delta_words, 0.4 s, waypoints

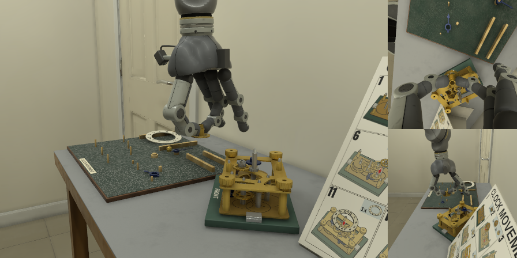R 13 142 594, 4 100 4, 67 -6 74, 11, tips 0 -18 157, 30 100 175, 0 15 160, -30 99 175. Base. Camera 267, 0 22 97, 100 -1 0

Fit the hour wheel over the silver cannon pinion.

R right 92 up 11 near 39 ccw 1 close 11t500503498i500500500m500496498r500500500 B500500500
